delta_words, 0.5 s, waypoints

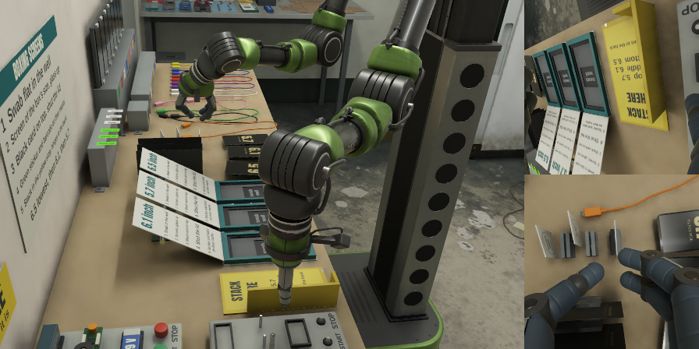R -153 539 1254, -6 88 47, 99 -2 16, 12, tips 0 -15 145, 12 14 147, -12 14 147. L 76 520 647, 14 77 62, -18 64 -75, 126, tips 0 75 145, 12 -74 147, -12 -74 147. Base. Camera 1463, 2 50 87, 100 -5 0

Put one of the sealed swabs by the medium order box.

R right 1 down 77 away 43 cw 1 tipleft 1t500499500i500500500m500500500 L down 1 tipaway 0 B500500500
